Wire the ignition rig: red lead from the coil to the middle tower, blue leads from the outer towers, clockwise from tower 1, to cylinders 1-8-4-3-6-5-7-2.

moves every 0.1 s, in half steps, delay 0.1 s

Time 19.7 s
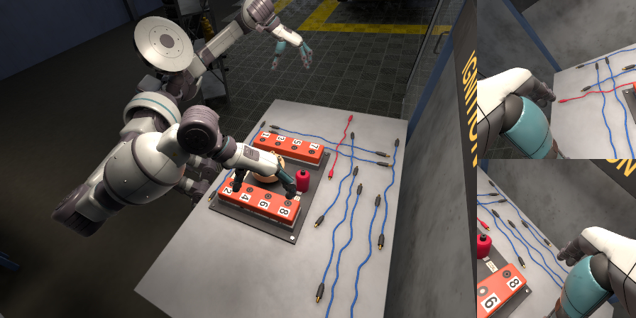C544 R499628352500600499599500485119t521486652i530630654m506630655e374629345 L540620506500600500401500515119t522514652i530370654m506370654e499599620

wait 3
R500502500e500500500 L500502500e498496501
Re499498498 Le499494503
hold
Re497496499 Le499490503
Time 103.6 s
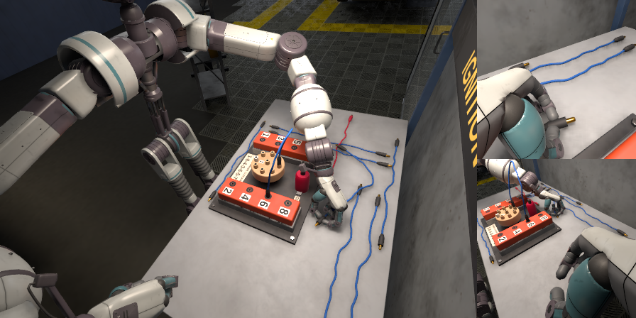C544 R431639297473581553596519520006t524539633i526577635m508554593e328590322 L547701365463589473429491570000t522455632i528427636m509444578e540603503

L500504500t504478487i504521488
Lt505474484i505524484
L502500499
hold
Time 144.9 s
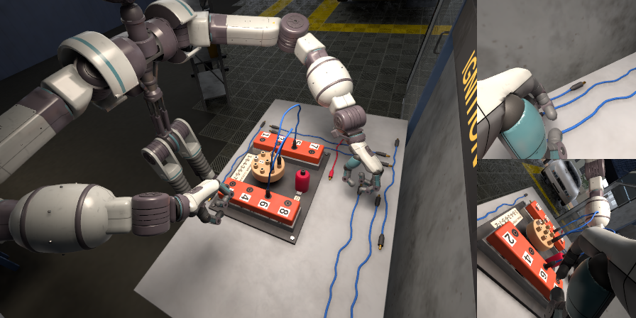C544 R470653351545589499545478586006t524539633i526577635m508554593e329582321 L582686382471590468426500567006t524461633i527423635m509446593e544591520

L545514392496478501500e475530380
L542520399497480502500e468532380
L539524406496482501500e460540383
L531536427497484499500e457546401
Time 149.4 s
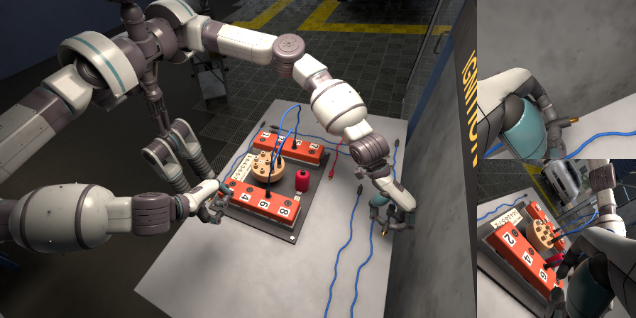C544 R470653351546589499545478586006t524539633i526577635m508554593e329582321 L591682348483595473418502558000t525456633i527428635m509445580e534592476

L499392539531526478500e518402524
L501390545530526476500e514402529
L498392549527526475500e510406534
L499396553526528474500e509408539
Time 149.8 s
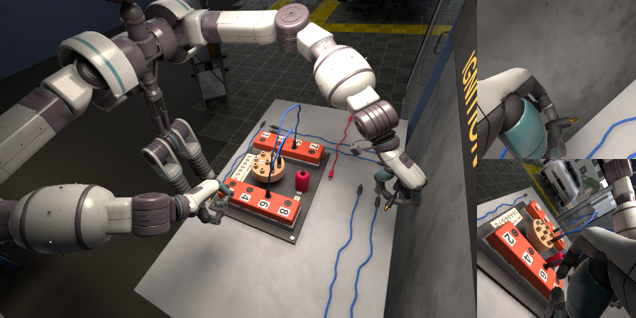C544 R470653351546589499545477586006t524539633i526577635m508554593e329582321 L592658356498600495430502571000t525456633i527428635m509444578e538571482

L501398557525528472500e506410546
L501406564525528472500e506416553
L501406568522528471500e503418563
L502408573519528471500e498420570
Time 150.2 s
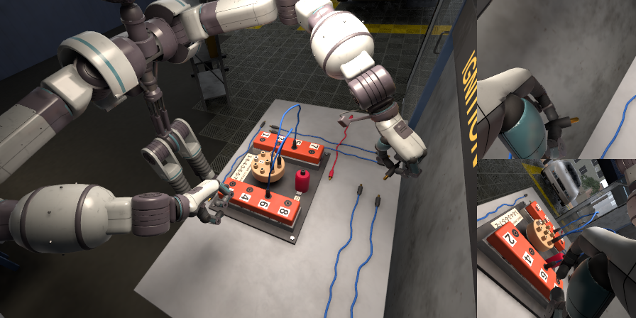C544 R470653351546589499545477586006t524539633i526577635m508554593e329582321 L593638369519598511445502584000t525456633i527428635m509444578e539552492

L502412577516528470500e496426579
L501416583515528471500e496434589
L498424589513526475500e495442596
L495424591509524480500e492448605
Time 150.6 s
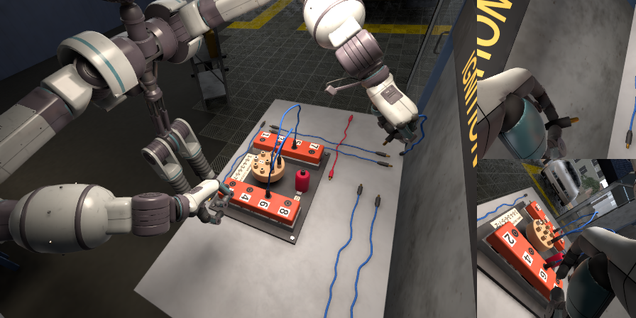C544 R470653351546589499545477586006t524539633i526577635m508554593e329583321 L594619385542589515464502593000t525456633i527428635m509444578e539537508

L491428596506518487500e488456610
L486430600505514492500e483462614
L479434604503508501500e477466615
L472438607500504507500
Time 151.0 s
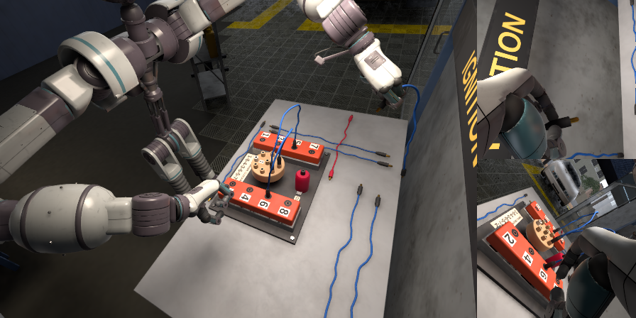C544 R470653351546589499545477586006t524539633i526577635m508554593e329582321 L593604404554583512477501597000t525456633i527428635m509444578e536527532

L468442609497500514500
L466446613498496518500
L464446614497494521500e463498615
L459448613497496521500e459504613
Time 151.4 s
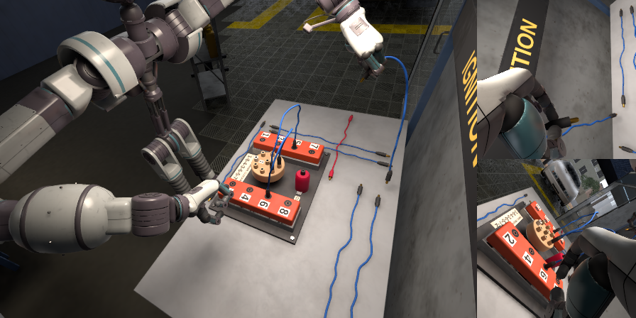C544 R470653351546589499545477586006t524539633i526577635m508554593e329582321 L586592426549587510478501598000t524456633i527428635m509444578e531525557

L453454611497496521500e458516611
L448462610497496521500e455524608
L443466606497494521500e453532607
L437474605497494521500e450540604
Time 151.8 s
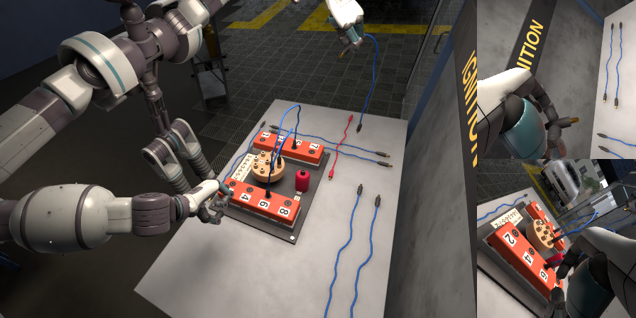C544 R470653351546589499545477586006t524539633i526577635m508554593e329582321 L576582449536593508475501597000t524456633i527428635m509444578e521527580

L432484604496496519500e449550598
L426488603498496518500e446560597
L421492602498496518500e446570590
L418494601498496518500e446588585
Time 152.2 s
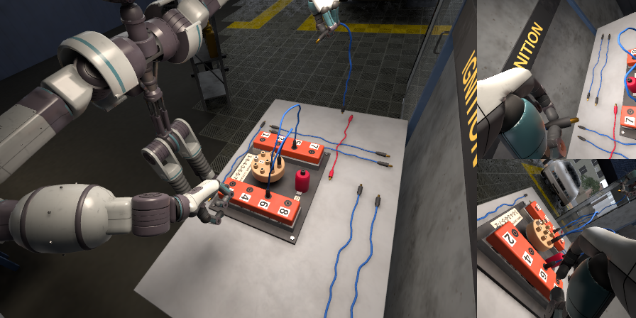C544 R470653351546589499545477586006t524539633i526577635m508554593e329582321 L562578471525597505472502596000t524456633i527428635m509444578e511538601

L418500601496496517500e442594580
L418496601496496517500
L417500599498496518500
L417500599498498518500
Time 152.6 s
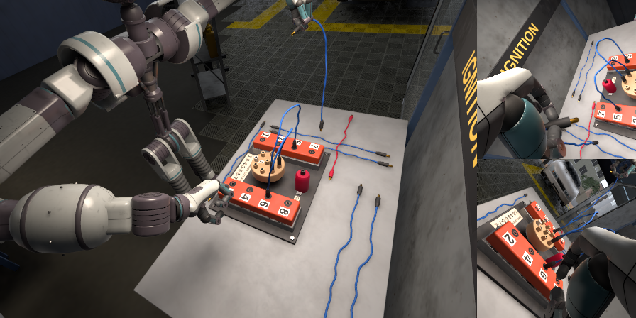C544 R470653351546589499545478586006t524539633i526577635m508554593e329582321 L545578491514599503469502595000t524456633i527428635m509444578e498557618

L423512591498498516500
L432526580497498514500
L448546563499498513500
L461564549499498510500
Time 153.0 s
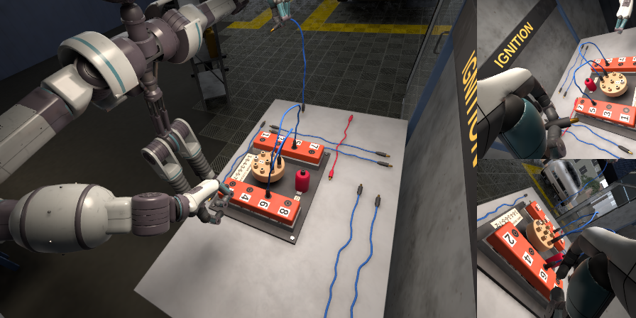C544 R470653351546589499545477586006t524539633i526577635m508554593e329582321 L528580509505600499468502595000t524456633i527428635m509444578e483577629

L472578523500504507500
L482580498498510504500
L488572470496520501500t505472483i505526482
L491560449494528499500t505472482
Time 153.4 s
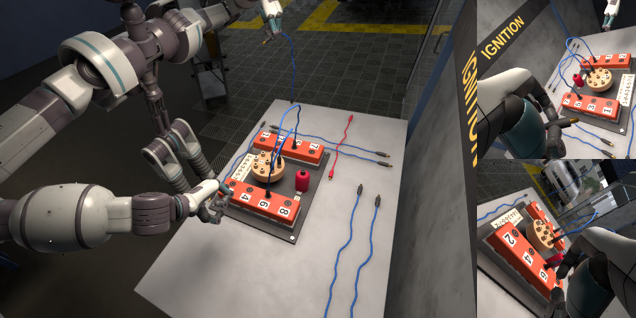C544 R470653351546589499545478586006t524539633i526577635m508554593e329582321 L522595515500600498470502595000t524456633i527428635m509444578e472590633

L491546432492536498500t506470481i506528481
L492536422490540499500
L490532418487542499500
L488532415489542498500
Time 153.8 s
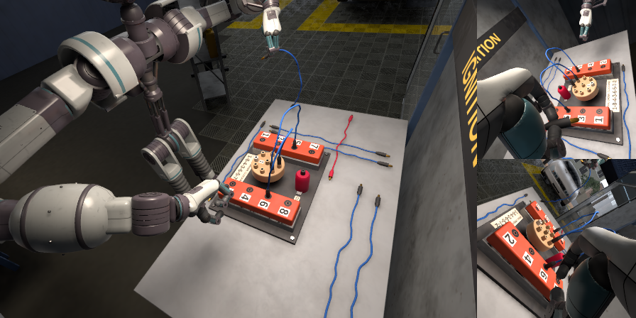C544 R470653351545589499545478586006t524539633i526577635m508554593e329582321 L519605502500600493494507600000t524456633i527428635m509444578e478584631

L487538413491540497500
L484542410493538493500
L482550407496536486500e588420433
L479558402499532479500e590416425
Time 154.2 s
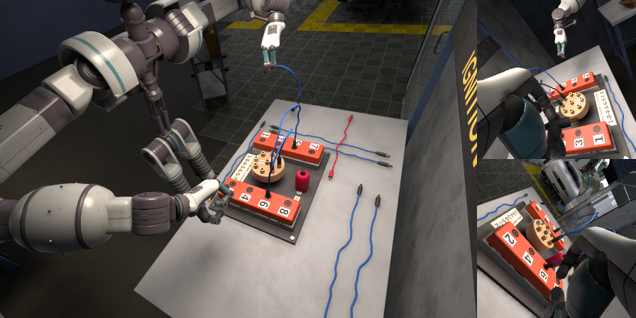C544 R470653351545589499545478586006t524539633i526577635m508554593e329582321 L516613484499599487523513597000t524456633i527428635m509444578e494570623

L475564399499530472500e592420407
L471572397498528468500e593432394
L473574400496526464500e589454387
L476572404492524465500e581478386
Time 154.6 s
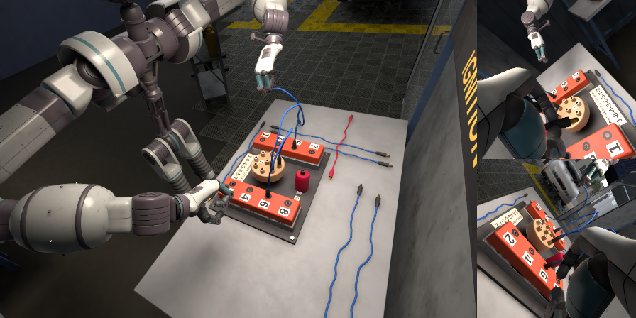C544 R470653351545589499545478586006t524539633i526577635m508554593e329583321 L512627464513598486545506589000t524456633i527428635m509444578e513553603

L479566413487522465500e568510403
L487558425483520466500e553542427
L499548436475516466500e535564458
L508540447471514466500e520580482
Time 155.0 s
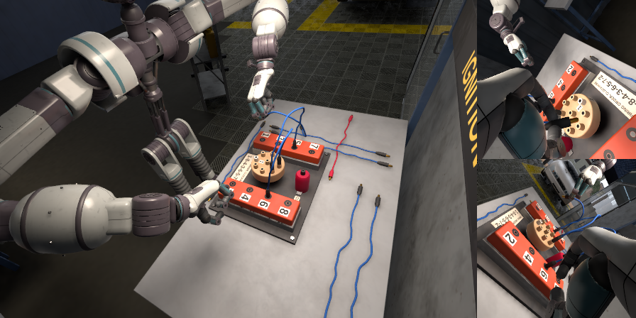C544 R470653351545589499545478586006t524539633i526577635m508554593e329583321 L509641445533591477559499581000t524456633i527428635m509444578e528553583

L513534458469510470500e506590506
L516530466468506473500
L518524469469504475500
L521526470469504475500e488592518
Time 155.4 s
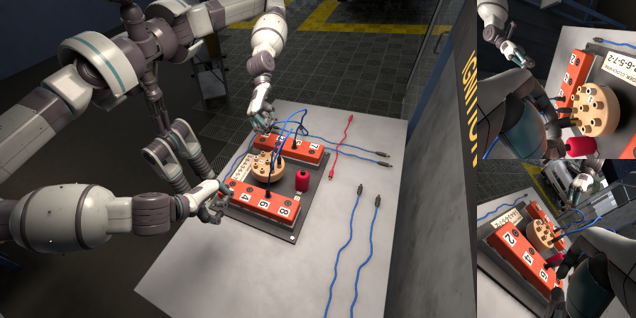C544 R470653351546589499545478586006t524539633i526577635m508554593e329582321 L512648435549576457565502576000t524456633i527428635m509444578e531570581

L523526469466504474500e485590514
L521526470468502476500e483592514
L519526471470502476500e479594511
L520522473471502478500e473594510
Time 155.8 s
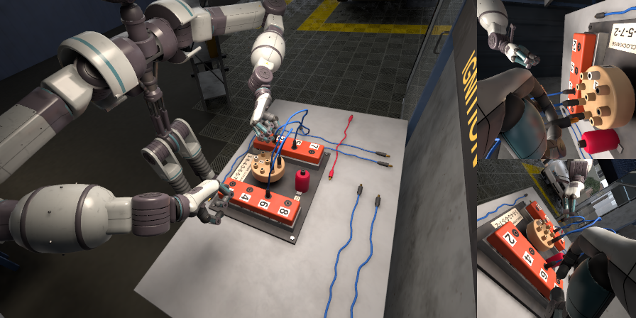C544 R470653351545589499545478586006t524539633i526577635m508554593e329583321 L516653427558556441568506573000t524456633i527428635m509444578e529588583

L515520476474502481500
L514520481479502485500
L510510489488500489500
L505502497
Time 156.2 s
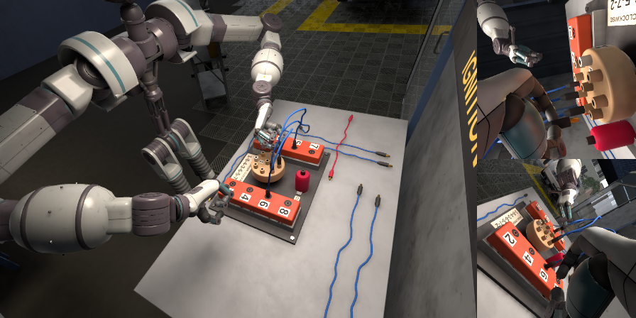C544 R470653351545589499545478586006t524539633i526577635m508554593e329583321 L519657422563538432570510571000t524456633i527428635m509444578e523606585

hold
Lt505474484i505525484
Lt505477487i505522487m500499497
L500500500t504481490i503518490
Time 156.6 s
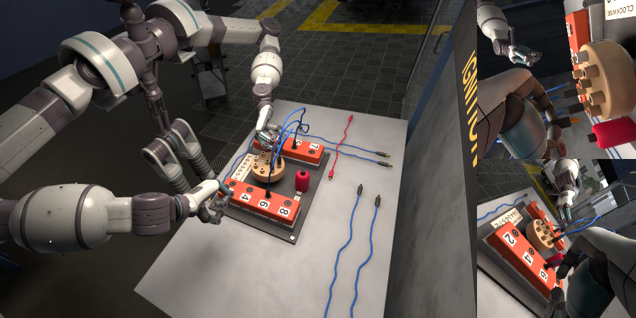C544 R470653351546589499545478586006t524539633i526577635m508554593e329582321 L520657421564535432570510571000t524456633i527428635m509444578e522609585

L497504499503500505500t503484492i502515492
L496510498505502508500t503485493i502514493m500501501
L496516498507502510500t503484492i501515492m500501502
L497520499507500510500
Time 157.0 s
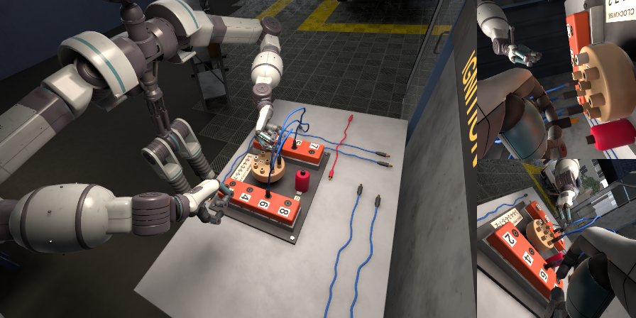C544 R470653351546589499545478586006t524539633i526577635m508554593e329582321 L519658421563538432570511571001t525457633i527428635m509443575e523607584

L498520501t503485492i503514493
L498518501m500500501
L498514501
L500510500t503483492i503515492
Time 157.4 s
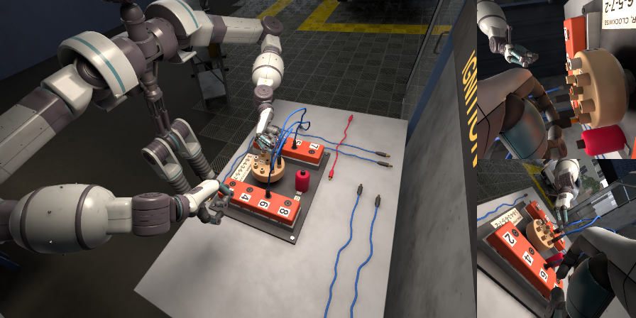C544 R470653351545589499545478586006t524539633i526577635m508554593e329582321 L519662421561543433569512571000t525457633i527428636m509444577e524608583

Lt504480490i503518490
Lt504478488i502521487
Lt506475486i503524484
Lt506473483i506526482
